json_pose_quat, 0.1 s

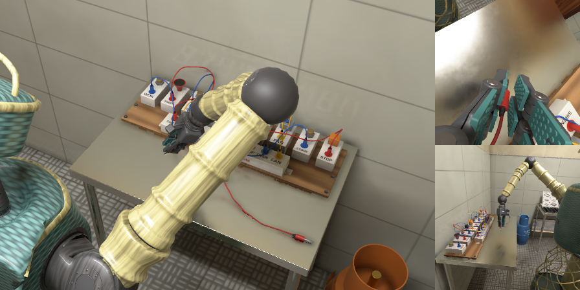R 650 -32 980, -8 49 -87, 77 58 26, 12. Base. Camera -319 -665 2198, 62 30 -72, 47 -88 4
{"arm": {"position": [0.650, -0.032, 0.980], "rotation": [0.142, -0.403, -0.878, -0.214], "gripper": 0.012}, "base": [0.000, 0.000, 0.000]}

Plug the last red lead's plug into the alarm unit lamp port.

{"arm": {"position": [0.675, -0.045, 0.983], "rotation": [0.037, -0.330, -0.934, -0.133], "gripper": 0.000}}
